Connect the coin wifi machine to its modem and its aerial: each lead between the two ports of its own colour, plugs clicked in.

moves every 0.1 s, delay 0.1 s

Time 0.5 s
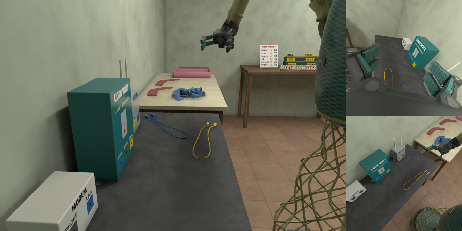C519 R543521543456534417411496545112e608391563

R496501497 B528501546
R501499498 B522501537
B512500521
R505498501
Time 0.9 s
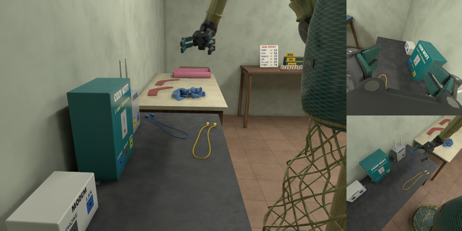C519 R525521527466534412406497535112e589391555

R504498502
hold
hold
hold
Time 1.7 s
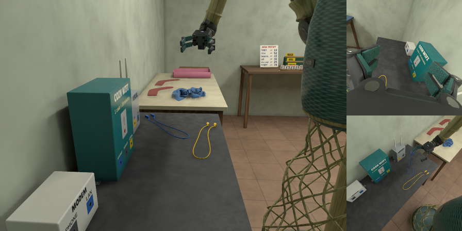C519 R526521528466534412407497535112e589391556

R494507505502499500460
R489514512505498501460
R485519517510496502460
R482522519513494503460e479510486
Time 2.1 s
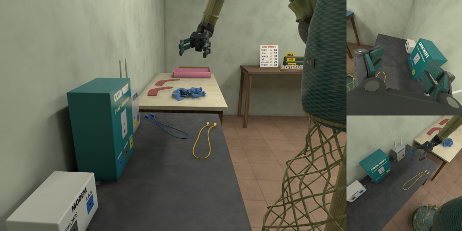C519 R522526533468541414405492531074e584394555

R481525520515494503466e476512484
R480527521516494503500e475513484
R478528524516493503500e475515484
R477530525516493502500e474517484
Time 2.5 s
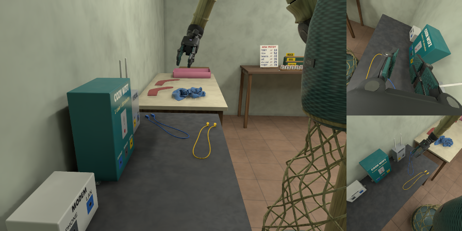C519 R513538543475558423403482518040e573401549

R477531526517494502500e474518484
R476531526517494503500e473520484
R476532526517494502500
R475534527516493501500
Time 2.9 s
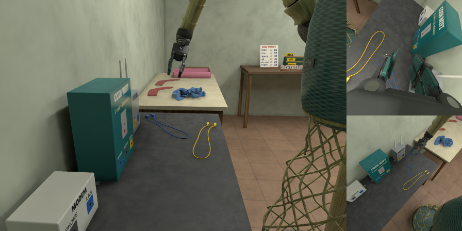C519 R502552555480575437403476502040e561410542

R474535529516493501500
R474536530517493501500e472530485
R475535528517493501500e473532483
R475534527516493501500e474533485
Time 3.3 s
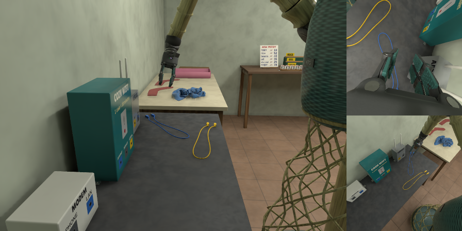C519 R490568568486588455404477485040e548424537

R476533526516492501500e476533485
R478533526516492501500e478533485
R479532525516492500500
R479530523516492500500
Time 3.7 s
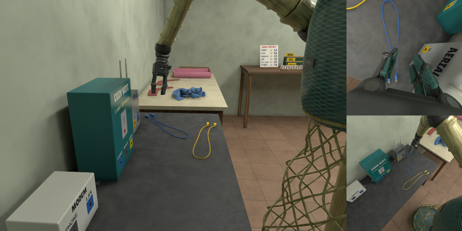C519 R480583580491596475407482467040e538439531

R481529521516492501500
R482529520516491501500
R483529520516491501500e485535483
R484529520516491501500e487535481
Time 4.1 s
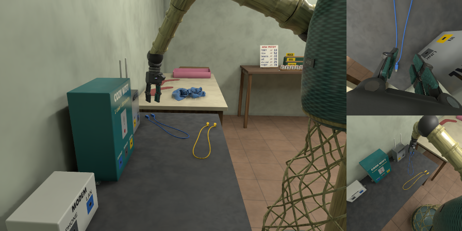C519 R471596589492600496413491451040e531455525

R485528516515492501500e489533485
R488526514512494501500e491530489
R492523511507496501500e493525496
R495519507503499501500
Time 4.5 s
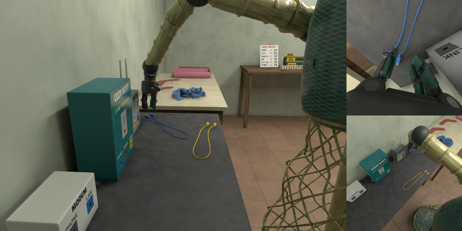C519 R465607596491599512419500442040e527468520

R498511503
hold
R501499499
hold
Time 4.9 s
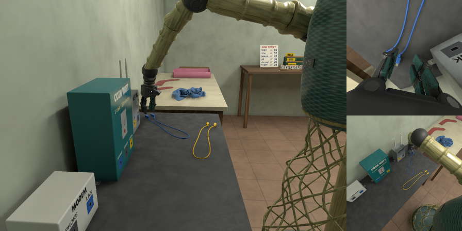C519 R465610597491599513418500442040e526471521

hold
hold
R499503504500500500485
R498506508
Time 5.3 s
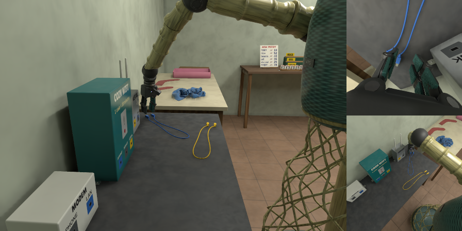C519 R464610597491599513418500442034e526471522

R498509510
R497510511
R498510510
R498511508
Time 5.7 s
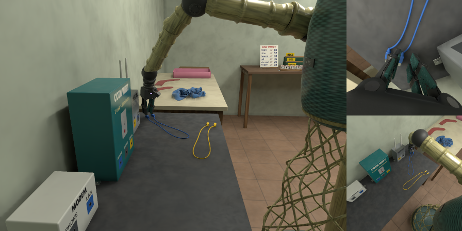C519 R463615602491599513418500442025e525476526

R498512505
R499513503
R500511502
R501508500
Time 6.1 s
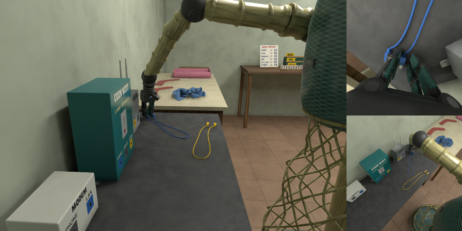C519 R463621604491599513418500442025e524481529

R502503496
R504500493
R506500491
R506499492
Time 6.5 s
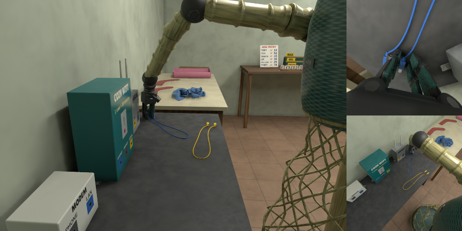C519 R464622601491599513418500442025e524480528

R504499496
R502500499500501500497
R502500500
R502500500
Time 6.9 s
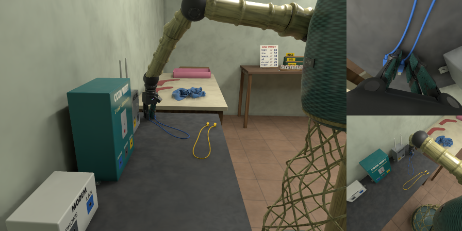C519 R466622600491599513418500443022e524479527

R502500500
hold
R500500500500499500490
R500500500501499500490e499504495
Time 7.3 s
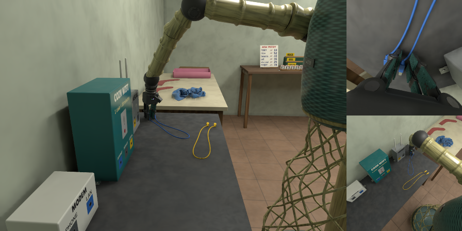C519 R466622601490599513418500442014e524479528

R500499500501500500486e499503495
R500499499
hold
hold
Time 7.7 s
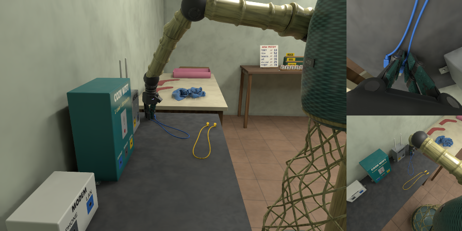C519 R466622601490599514418500442012e524479526

hold
hold
hold
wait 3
R503489495499500500500
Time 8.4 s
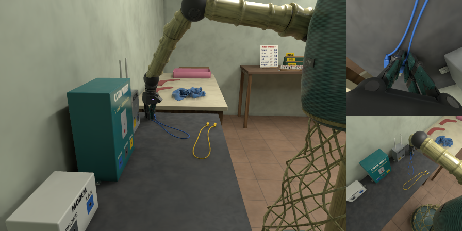C519 R466622601490599514418500442012e524479526

R505479489498500500500
R508475480495500499500
R512478470492500498500
R514480461489500498500e508470496
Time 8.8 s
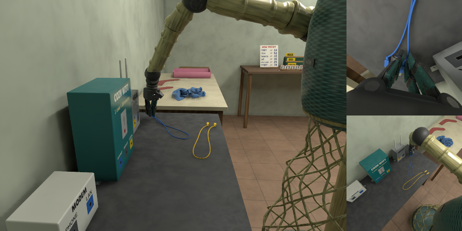C519 R470612592491599507418497443012e527467525

R515483455486500498500e509470500
R516486450484500499500e510470505
R515488447484500500500e510472508
R513490446485499500500e509477509
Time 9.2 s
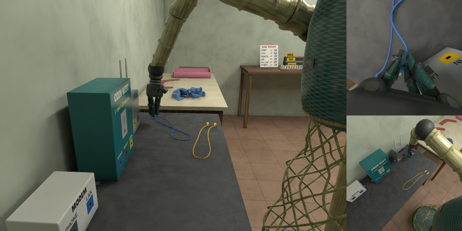C519 R476606571492599486418485445012e531454525

R512491445485499500500e509479511
R511493445485499501500e508483513
R509493445485498502500e507486513
R508494445486498503500e506489513
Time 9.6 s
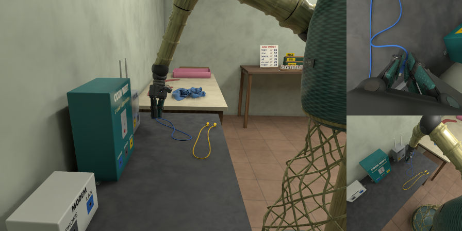C519 R481603547491593465419473447012e535446529

R506495444486498503500e505491514
R505497443487497503500e503496514
R504497443487496504500e502499514
R503497444487496504500e500502514
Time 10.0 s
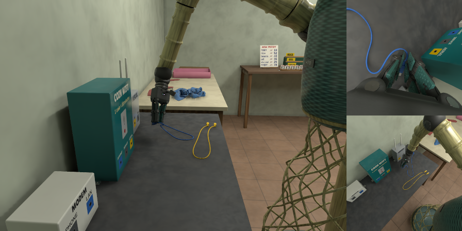C519 R484602522488585448424459450012e536443534

R502497444488496505500e499505513
R501498445488496505500e498508513
R501498444488496506500e496512513
R499499444489495507500e494516512
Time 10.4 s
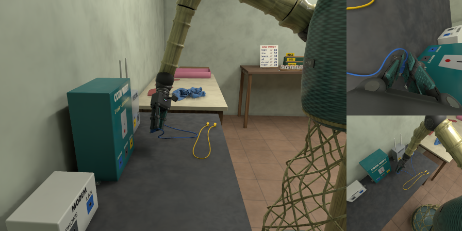C519 R485601497486573433430445454012e535446539

R499500445489495507500e493519510
R498500445489496508500e492523509
R497500444488496509500e491526507
R497501445488496510500e490529505
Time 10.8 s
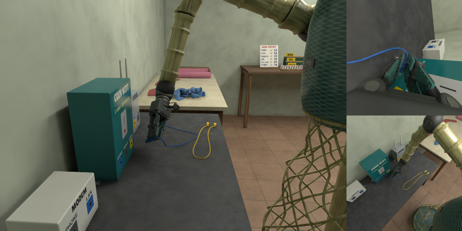C519 R484601473484560421441430460012e532455541

R497502445489496511500e490531503
R495502445489497512500e489536499
R495503446489497512500e489538495
R494504446489498513500e489541491
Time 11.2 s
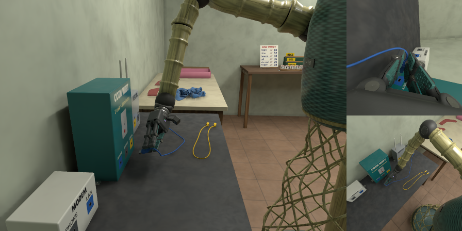C519 R482602448481543412456416469012e527470540

R493504445488498513500e490542487
R492506445488498514500e491545483
R491507447489499515500e492548479
R489508447489499515500
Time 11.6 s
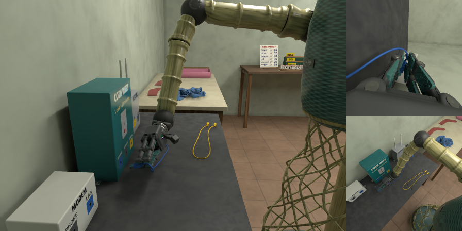C519 R479604424477523405476405483012e523488532

R488509449489499515500
R487511454490499514500
R486512460492500512500e501545469
R485511468495501509500
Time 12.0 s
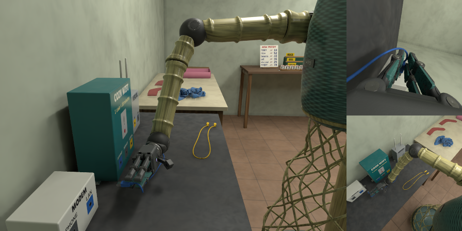C519 R473609403477504403496400497012e523509519

R485510476497501505500
R484509486
R486508492
R491505497
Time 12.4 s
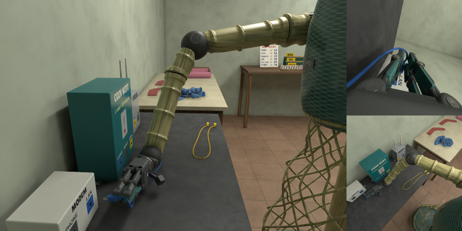C519 R467613396477500403500400500012e524518512

hold
R500500500500500500500
hold
hold
hold
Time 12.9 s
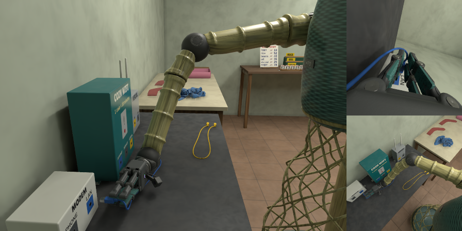C519 R466613396477500403500400500012e524519511

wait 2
R497503499
R494506498501499500500
R492506498
R491505499
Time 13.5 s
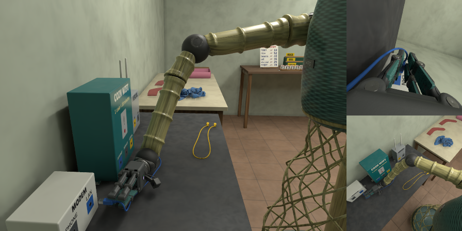C519 R464615395478501402500400499012e525521509

R491503500
R490501500
R491500500501500500500
R491500500
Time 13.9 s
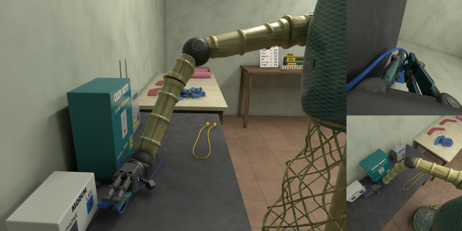C519 R460616395478501403500400499012e525523507

R493500500
R494500501
hold
hold
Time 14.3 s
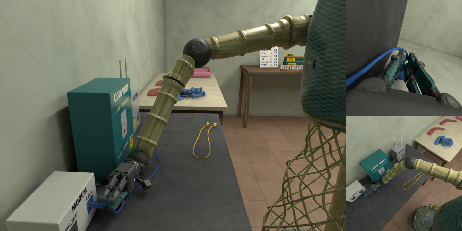C519 R457616395478502402500400498012e526524506

hold
R496500500
R494500501
R493500501
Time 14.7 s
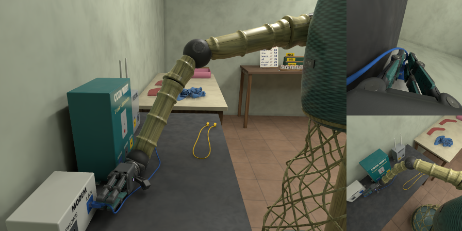C519 R457616395479502402500400498012e526525506

R492500501
R490500501
R489499501
hold
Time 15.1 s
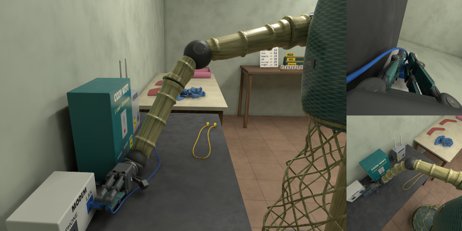C519 R455616395479502402500400498012e526526505

hold
R495499500
R498499500
R500499500e499498499
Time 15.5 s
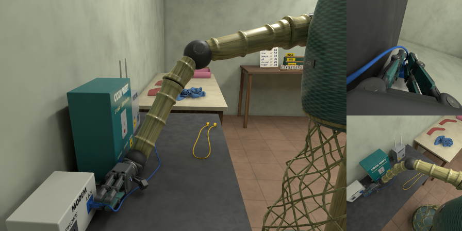C519 R455616395479502402500400498012e526525506

R501499500e499499499
Re500498501
hold
hold
hold
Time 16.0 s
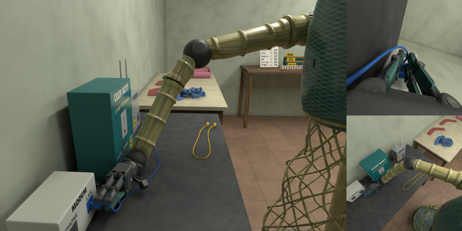C519 R455616395478502402500400498012e526525505

R501500500499500500511
hold
hold
hold
hold
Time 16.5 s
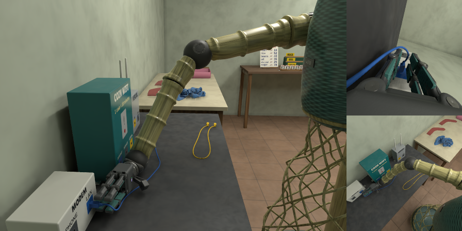C519 R456616395478501402500400499023e526525506

hold
R508498509
R515496517501500500517
R521492519502501499500
R526489516503501497500e494468522
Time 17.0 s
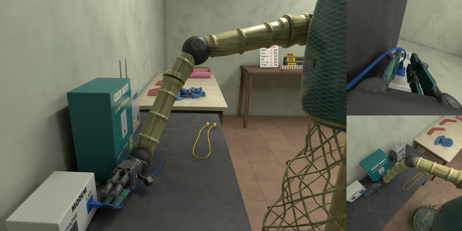C519 R461614401477503403499400497039e524519513

R529485516506502495500e494458521
R528483519509504492500
R526483528511505490500
R522485537513505489500
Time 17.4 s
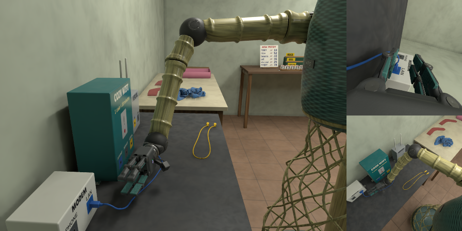C519 R473608411472518406487402485040e522499525

R518488544513506489500e505445527
R515492548513506489500e507449523
R512495551514506489500e509452521
R509496552514507489500e510456517
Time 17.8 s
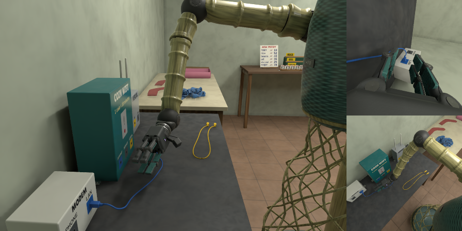C519 R481604432467541415470410468040e525476536

R508497554513508489500
R507498554513509489500
R506499556514510490500
R505499555514509490500
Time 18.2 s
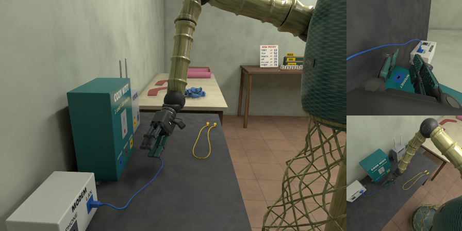C519 R484602456464562430451424458040e531459541

R504499555513510490500
R503499556513511490500e513471505
R502499557513511490500e513474506
R501499557513511491500e512477504
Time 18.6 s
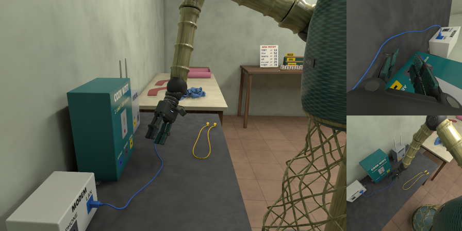C519 R486602481465578449434441454040e536446545

R501500557513511491500e511479504
R500499557513511491500e511481506
R498499556513512491500
R497499556513512490500
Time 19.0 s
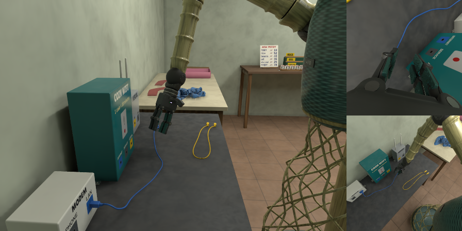C519 R487601506470590470420459457040e541438548

R496500555513511490500
R495500556513511491500
R495501556513511491500e502499503
R494503555514511490500e499502500
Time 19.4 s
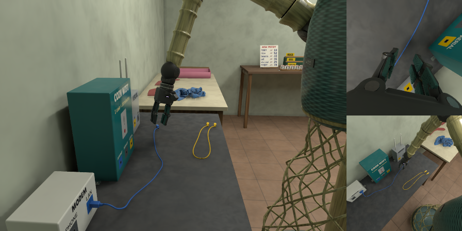C519 R485602530480598492409479465040e544436554

R494506552513511491500e495508498
R493509551512510491500e492512497
R493513543511508492500e489516495
R494517533509506495500
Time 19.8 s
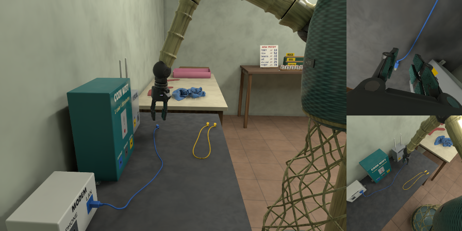C519 R483605551494599511403497476040e541441555

R496520521506504498500
R497519511
R498511505501500500500
hold
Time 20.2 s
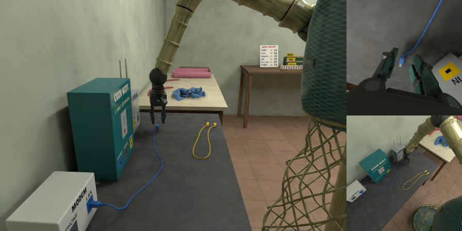C519 R482613558497599516402500479040e537449555

hold
hold
R497505502500500500494
R494511505
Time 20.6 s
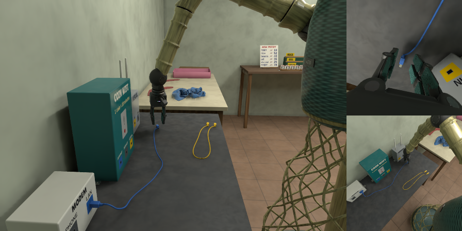C519 R482613558497599516402500479037e537449555

R495515505
R497515503e494513496
R498513501e494512494
R500511499e496509496
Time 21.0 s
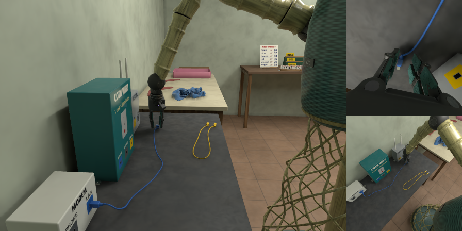C519 R480620560497599516402501479034e534456555

R503507498e497504496
R504502498500501501493e499499496
R505500498
R505500497500500500500
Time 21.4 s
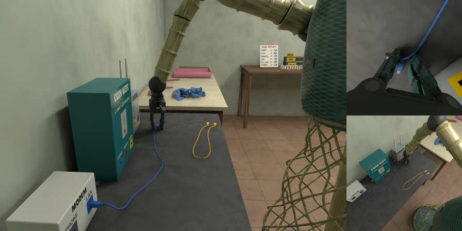C519 R481622559496599516402500480027e534456554

R503500497
R501500499
hold
R500500500500500500473
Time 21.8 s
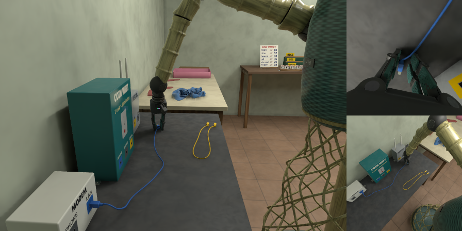C519 R482622559497599516402500480027e534456553

hold
hold
hold
hold
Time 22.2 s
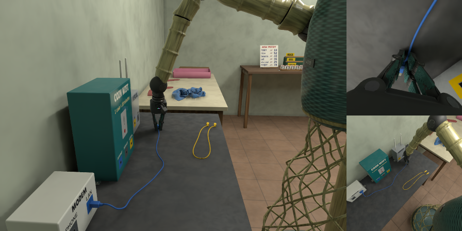C519 R482622559497599516402500480012e534456553

hold
R500489497
R501479494499498502500
R502474487495495505500
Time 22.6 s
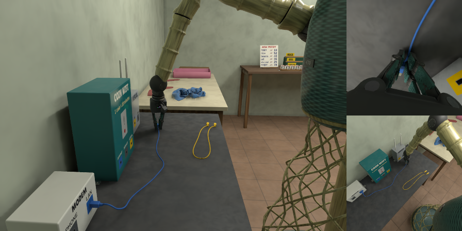C519 R482618557495599515402498479012e535452553

R503475481491492508500
R503479476490491510500e514477511
R503483472489490511500e511482507
R502486468489490511500
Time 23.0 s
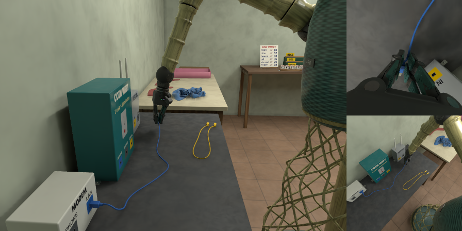C519 R483609547480598499407481467012e541442557

R502488466488490511500
R503491465488490510500
R503493465488490510500e503500509
R502494463488490511500e501504508
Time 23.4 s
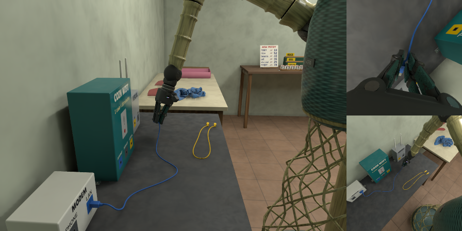C519 R484604532467592478418460459012e543439559

R501495461488490511500e499508508
R501497460489490510500e497512509
R501498459489489510500e495516511
R501499458488489510500
